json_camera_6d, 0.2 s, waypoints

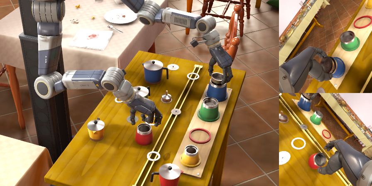R 20 111 1671, 0 81 59, 100 0 -1, 71, tips 15 4 124, 24 89 125, 7 90 126, -10 40 66, -21 40 59. L 341 -67 1894, -2 78 63, -68 -47 56, 56, tips 15 -8 124, 24 -78 125, 6 -79 125, -10 -43 56, -22 -41 51. Base. Camera 1159, 0 -81 -59
{"right": {"position": [0.020, 0.111, 1.671], "rotation": [0.006, -0.587, 0.810, 1.000, 0.000, -0.008], "gripper": 0.071, "thumb": [0.015, 0.004, 0.124], "index": [0.024, 0.089, 0.125], "middle": [0.007, 0.090, 0.126], "ring": [-0.010, 0.040, 0.066], "little": [-0.021, 0.040, 0.059]}, "left": {"position": [0.341, -0.067, 1.894], "rotation": [-0.734, 0.413, -0.540, -0.679, -0.471, 0.563], "gripper": 0.056, "thumb": [0.015, -0.008, 0.124], "index": [0.024, -0.078, 0.125], "middle": [0.006, -0.079, 0.125], "ring": [-0.010, -0.043, 0.056], "little": [-0.022, -0.041, 0.051]}, "base": [0.000, 0.000, 0.000]}

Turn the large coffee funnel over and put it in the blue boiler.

{"right": {"position": [0.020, 0.110, 1.671], "rotation": [0.012, -0.592, 0.806, 1.000, 0.008, -0.009], "gripper": 0.071, "thumb": [0.015, 0.004, 0.124], "index": [0.024, 0.090, 0.125], "middle": [0.007, 0.090, 0.126], "ring": [-0.010, 0.040, 0.065], "little": [-0.022, 0.040, 0.058]}, "left": {"position": [0.341, -0.067, 1.893], "rotation": [-0.733, 0.413, -0.540, -0.679, -0.471, 0.563], "gripper": 0.072, "thumb": [0.015, 0.003, 0.124], "index": [0.024, -0.093, 0.125], "middle": [0.006, -0.092, 0.125], "ring": [-0.010, -0.041, 0.060], "little": [-0.022, -0.041, 0.054]}, "base": [0.000, 0.000, 0.000]}
